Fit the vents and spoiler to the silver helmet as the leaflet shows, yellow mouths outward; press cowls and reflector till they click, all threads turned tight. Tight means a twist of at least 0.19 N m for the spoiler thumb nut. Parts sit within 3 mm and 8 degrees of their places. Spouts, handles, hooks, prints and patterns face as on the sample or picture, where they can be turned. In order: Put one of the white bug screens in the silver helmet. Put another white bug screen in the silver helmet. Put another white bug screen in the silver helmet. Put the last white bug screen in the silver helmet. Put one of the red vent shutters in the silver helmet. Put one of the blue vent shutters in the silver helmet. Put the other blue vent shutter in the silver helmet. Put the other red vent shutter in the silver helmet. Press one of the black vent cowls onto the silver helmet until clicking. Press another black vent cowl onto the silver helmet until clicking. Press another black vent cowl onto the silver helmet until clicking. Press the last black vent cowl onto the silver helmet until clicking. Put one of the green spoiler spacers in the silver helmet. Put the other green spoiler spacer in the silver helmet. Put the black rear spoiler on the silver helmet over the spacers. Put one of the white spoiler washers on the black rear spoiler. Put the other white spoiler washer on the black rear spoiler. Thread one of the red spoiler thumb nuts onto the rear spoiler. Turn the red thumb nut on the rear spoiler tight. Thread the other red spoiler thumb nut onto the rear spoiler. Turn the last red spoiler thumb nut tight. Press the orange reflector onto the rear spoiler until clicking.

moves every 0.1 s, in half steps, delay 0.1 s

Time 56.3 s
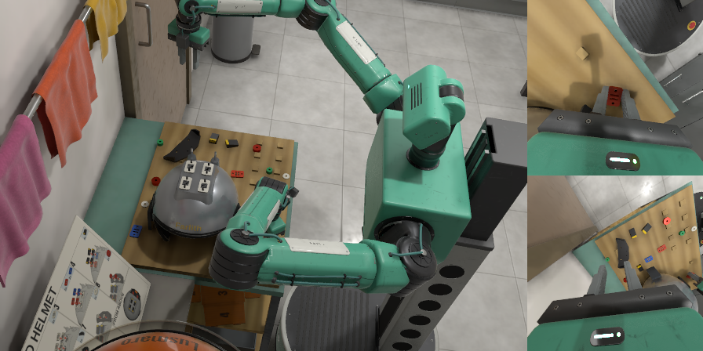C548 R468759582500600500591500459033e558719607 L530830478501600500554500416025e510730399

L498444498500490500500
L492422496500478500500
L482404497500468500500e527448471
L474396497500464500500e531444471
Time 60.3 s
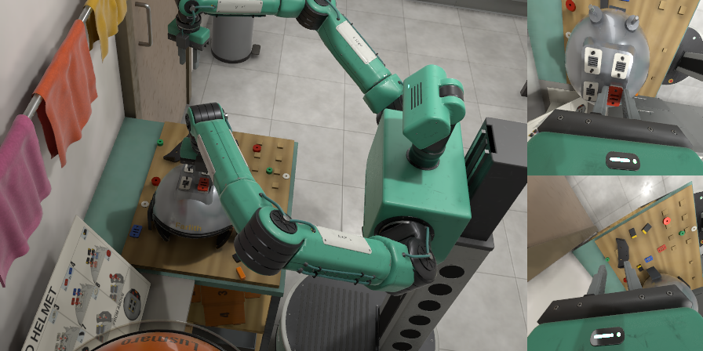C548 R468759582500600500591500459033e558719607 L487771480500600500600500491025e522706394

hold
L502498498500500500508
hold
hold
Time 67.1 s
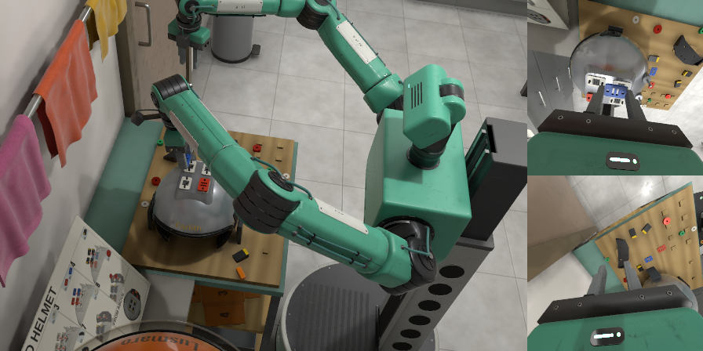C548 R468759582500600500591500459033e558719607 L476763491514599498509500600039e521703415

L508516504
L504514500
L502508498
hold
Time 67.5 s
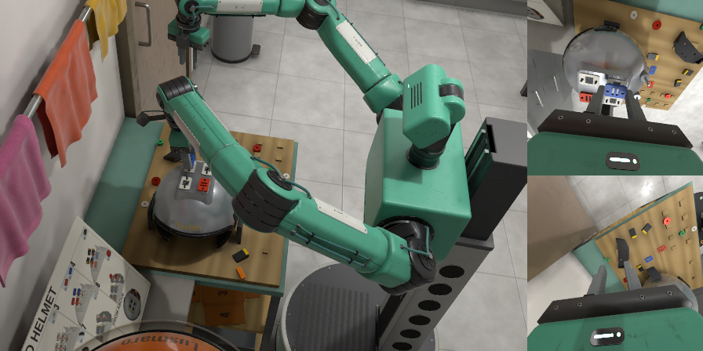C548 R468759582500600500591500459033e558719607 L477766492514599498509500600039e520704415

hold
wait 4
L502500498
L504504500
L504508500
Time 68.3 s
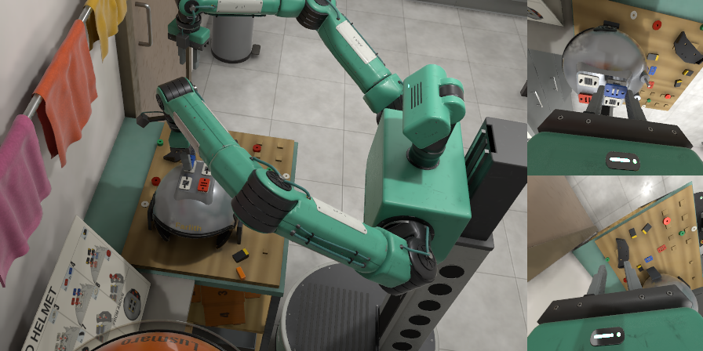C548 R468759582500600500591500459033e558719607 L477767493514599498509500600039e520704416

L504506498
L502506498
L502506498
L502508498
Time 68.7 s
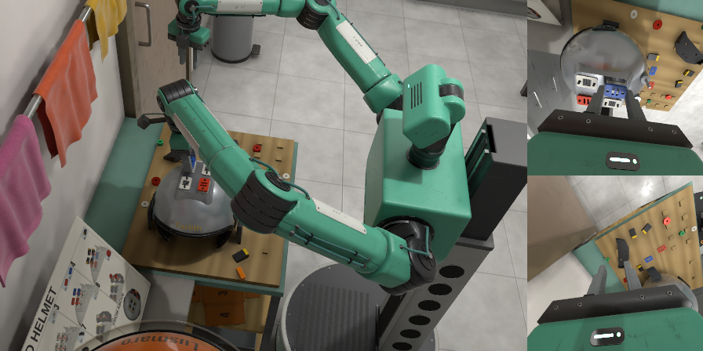C548 R468759582500600500591500459033e558719607 L477769493514599498509500600039e520705416

L502506498
L502506498
L500508498
L500506498
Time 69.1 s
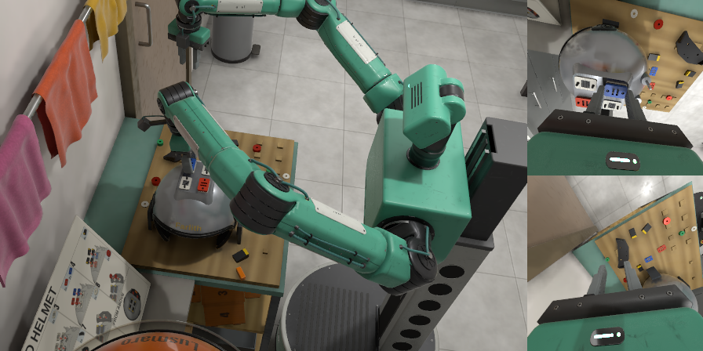C548 R468759582500600500591500459033e558719607 L477770493514599498509500600039e519706416

hold
L502500496
hold
hold
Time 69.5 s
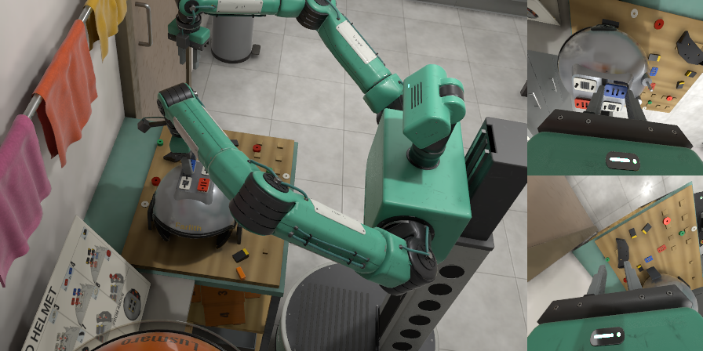C548 R468759582500600500591500459033e558719607 L477771493514599498509500600039e519706415

L500498498500500502510
L502498498500500502506
hold
hold
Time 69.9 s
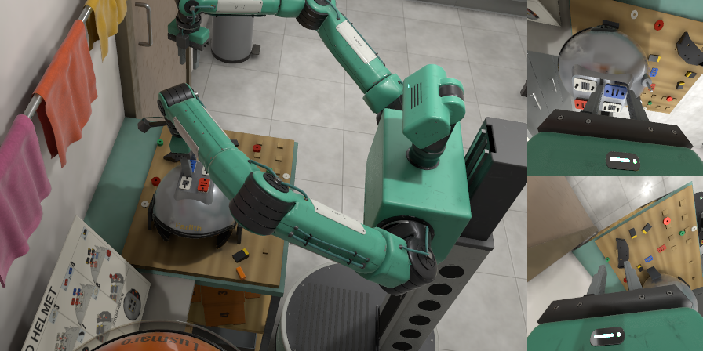C548 R468759582500600500591500459033e558719607 L477771493513599498509500600045e519705415

hold
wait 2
R508502486500506502506 L502486498
R515510473500512504500 L500472496
R525522455500522506500 L496458486
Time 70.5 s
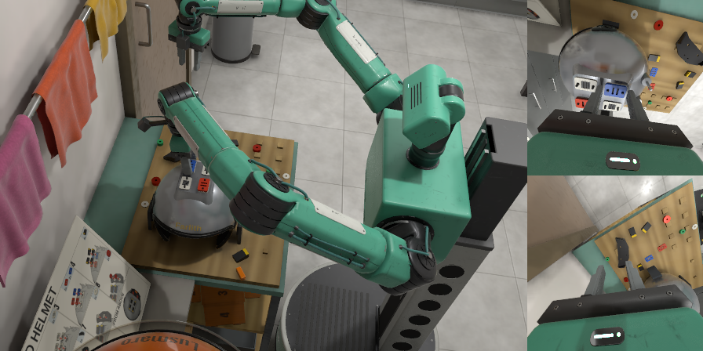C548 R469761580499600500589501455039e559719608 L477768493513599498509500600045e520705415

R532534441500530506500 L489454468502500502500
R536546433500536508500 L474458439502500506500
R536552433498538508500 L461466415500500506500e510492452
R536556435496538508500 L457476403500500506500e510496448
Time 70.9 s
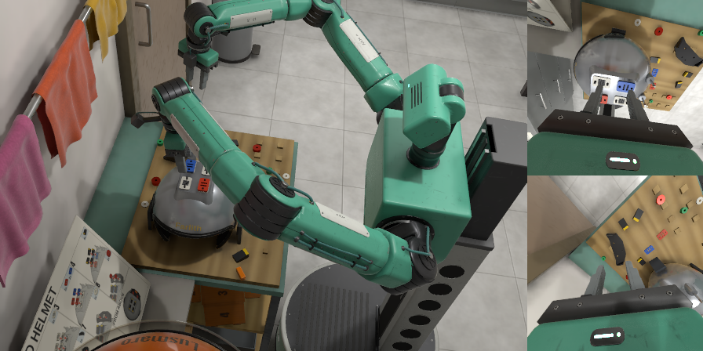C548 R476770567493600501576506435039e562719612 L472760482510599499509500600045e522702408

R534558439496538508500 L457484401500500506500
R532560441496538508500 L455492401500500508500
R532560441496538508500e494502496 L455496401500500508500
R530562443496538508500 L455500401500500506500
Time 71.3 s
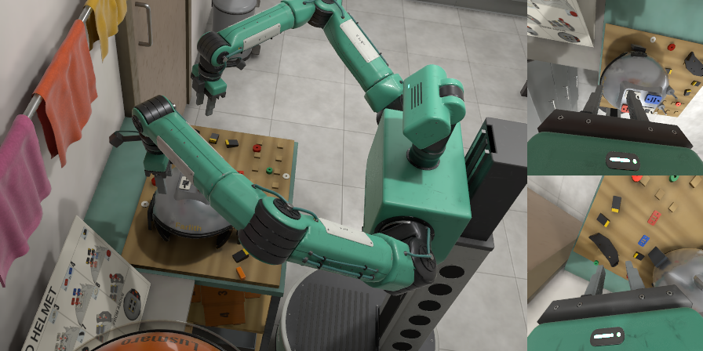C548 R482783555487599501555508417039e563720613 L462758461506600500510500600045e524703395

R530564445494538508500 L455502399500500506500
R528568447494538508500 L455504401500500506500
R526570449494538508500 L457502405500500506500e505516462
R523570453492538508500 L461500413500500506500e503512472
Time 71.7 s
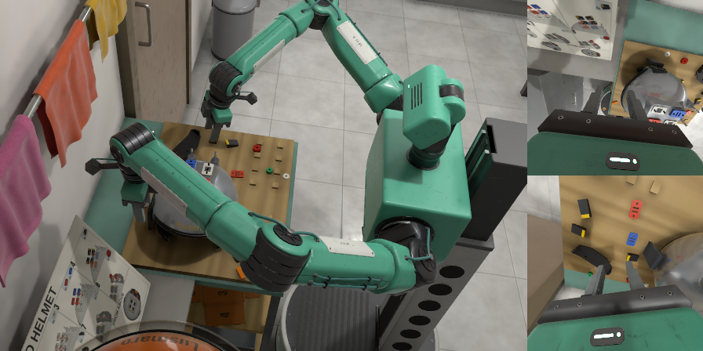C548 R488798544481598501530507405039e560722611 L452759441502600500510500600045e526707384

R521572459492536508500 L465500421
R515570468492534508500e471518481 L474500437
R511566474492530506500e471520481 L480500453
R505554484494524504500 L487498468
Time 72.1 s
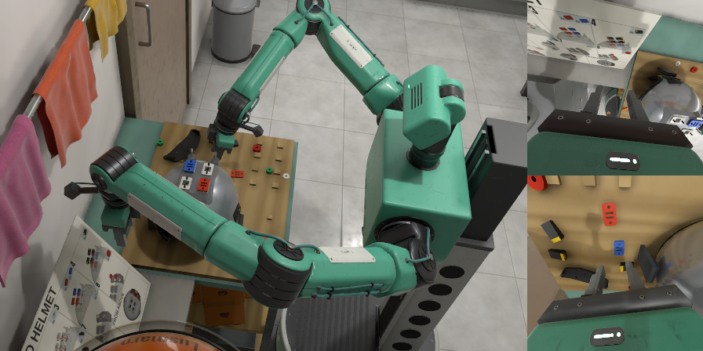C548 R491813537476597501505502400039e554725607 L446760427500600500510500600045e526709379

R504544490496516504500 L493498480
R502530496498510504500 L498498490
R500518498498506502500
R500508500
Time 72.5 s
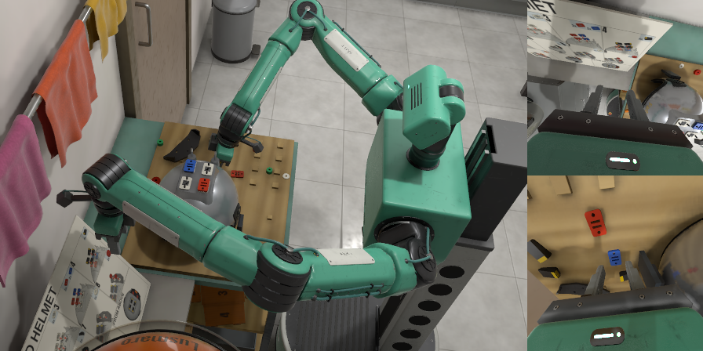C548 R491820535474597501496500400039e552728606 L444759424500600500510500600045e526710379

hold
hold
R502498500
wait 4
R502500502 L504498502
hold
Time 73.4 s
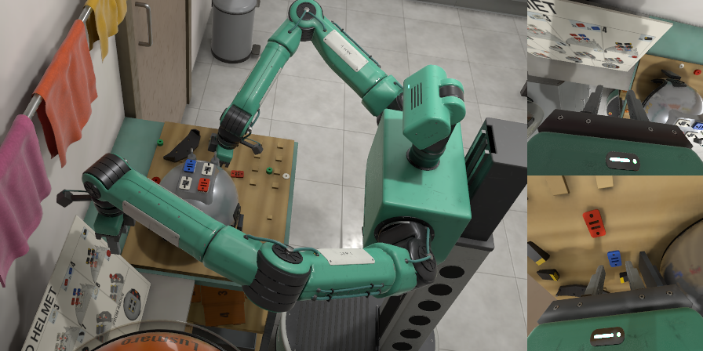C548 R490821535474597501496500400039e551729606 L445760424500600500510500600045e526710379

R502498502
hold
hold
R498510500
R494524498
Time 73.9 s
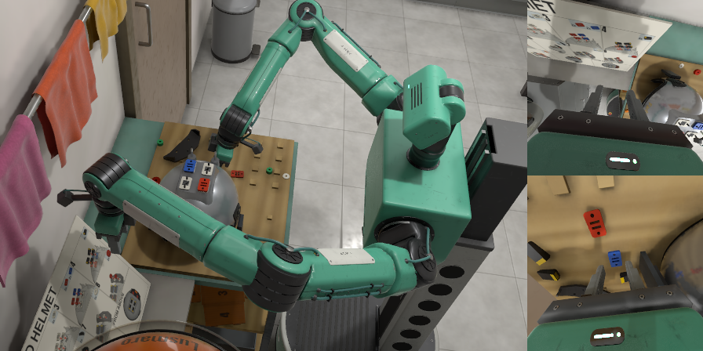C548 R490821535474597501496500400039e551729606 L445759424500600500510500600045e526710379

R494532498
R496530500
R500520500
R502510500
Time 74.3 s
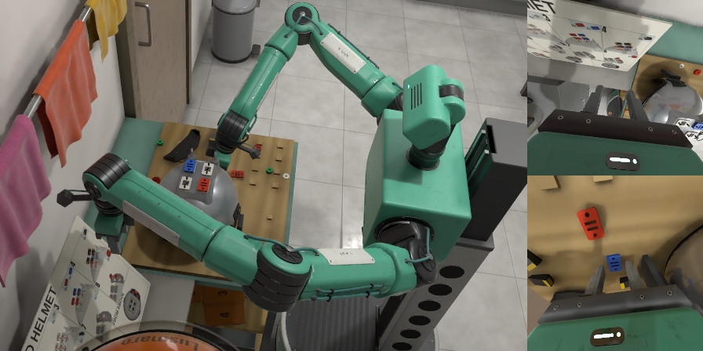C548 R489827535474597501496500400039e549733605 L445760424500600500510500600045e526710379

hold
hold
R500498500500500500490
hold
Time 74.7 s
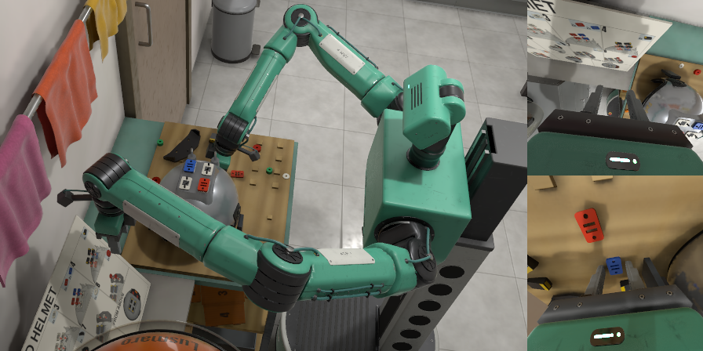C548 R489828535474597501496500400039e549733605 L445759424500600500510500600045e526710379

R502500500
Re498496496
hold
hold
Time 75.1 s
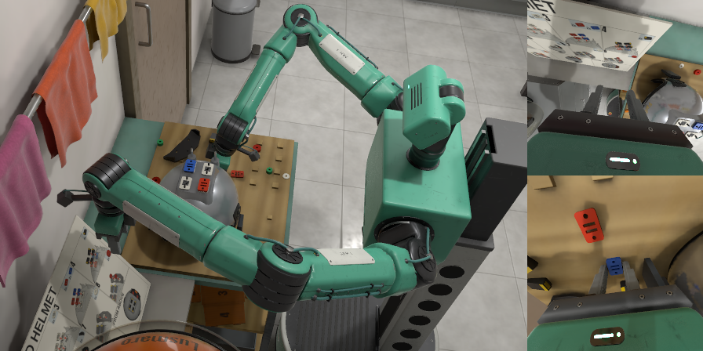C548 R489828535474597501496500400029e549732604 L445760424500600500510500600045e526710379

hold
R502498500500500500493
hold
hold
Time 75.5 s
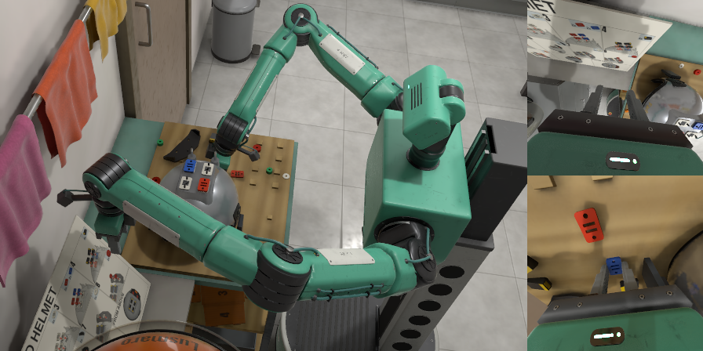C548 R489828535474597501496500400025e549732604 L445760424500600500510500600045e526710379

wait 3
R504486502
R506468500500498500500
R506440496504484502500
R506418492508468502500
R504400486512454500500e518450495
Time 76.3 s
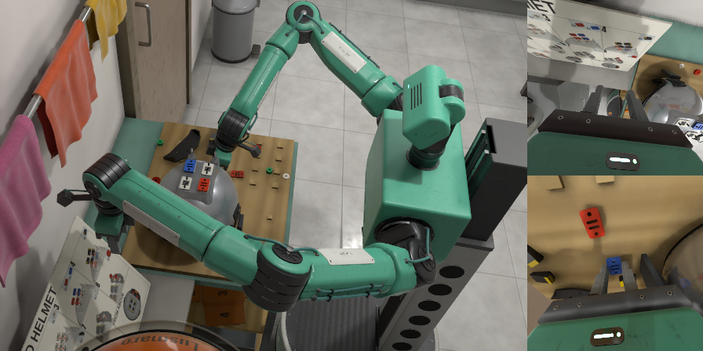C548 R490820535474596501504502400025e552727606 L445760424500600500510500600045e526710379

R501390482514448498500e516448489
R497384476512446498500e514456490 L502498500
R497386470508444496500e512466490
R495390464504444494500e504474488
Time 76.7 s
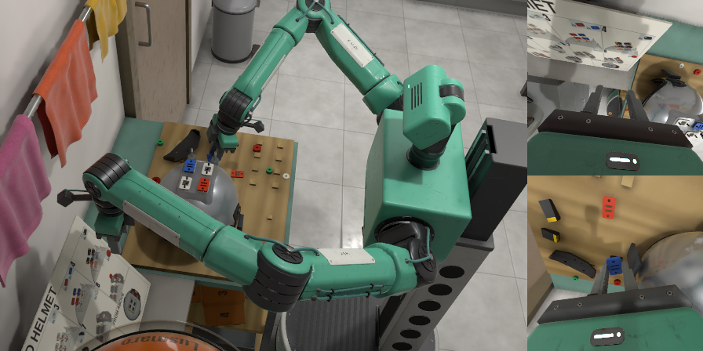C548 R489797530475597500540510409025e556717604 L445759424500600500510500600045e526710379

R495392460500444492500e497480482
R494396450498442492500
R496404438496442492500
R496416426494442494500
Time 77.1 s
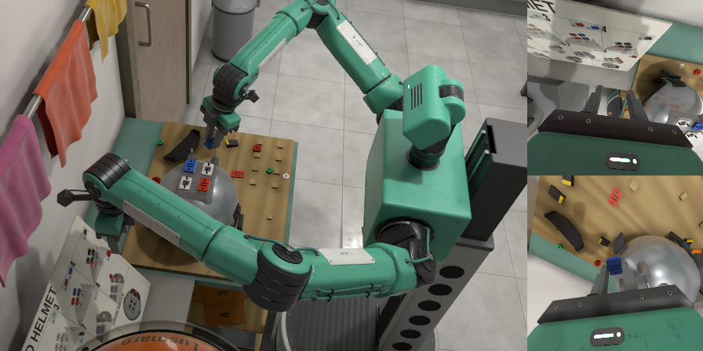C548 R488775521482598491574507433025e554713599 L445759424500600500510500600045e526710379

R497428416492444496500
R499446412492446498500
R503466412492450498500e458506443
R504488424492458498500e464512453
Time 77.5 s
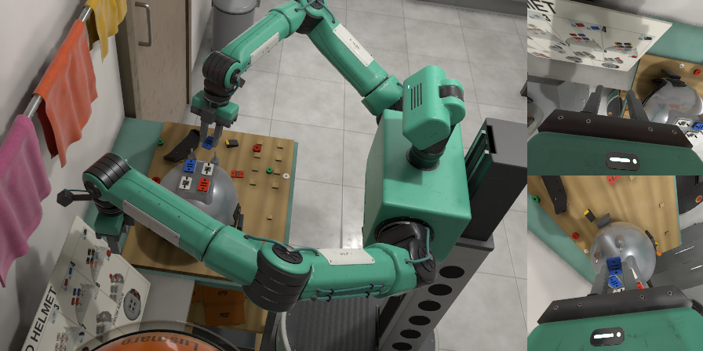C548 R488762503491598481594502467025e546713588 L445759424500600500510500600045e526710379

R504502440492468500500
R505516462494478500500
R503518480494486500500
R504518492
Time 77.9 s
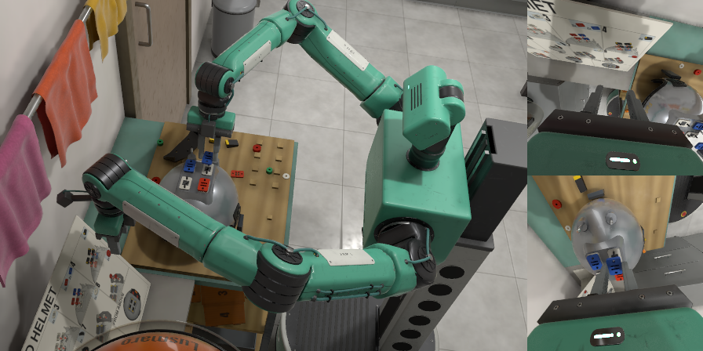C548 R488763492497597475599500488025e542717583 L445760424500600500510500600045e526710379

R504514500
hold
R502502502
hold
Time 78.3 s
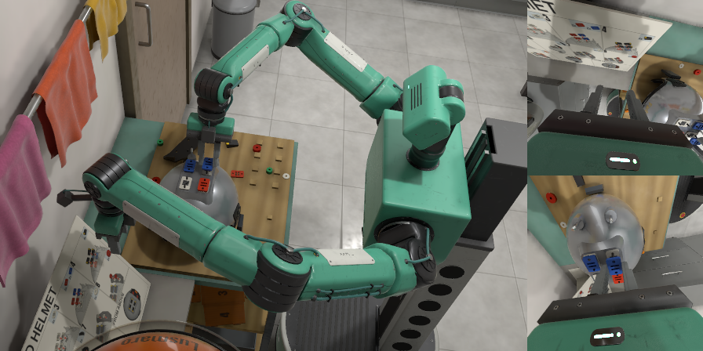C548 R488766491497597474599500489025e541718584 L445759424500600500510500600045e526710379

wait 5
R502500502
R502504502500498500500
R502508502
R502508502
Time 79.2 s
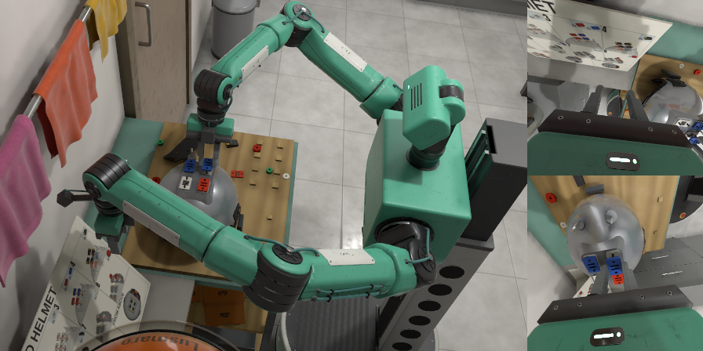C548 R488767491498597474600500490025e541719584 L445759424500600500510500600045e526710379

R502506502
R502506502
R504506502
R504506500
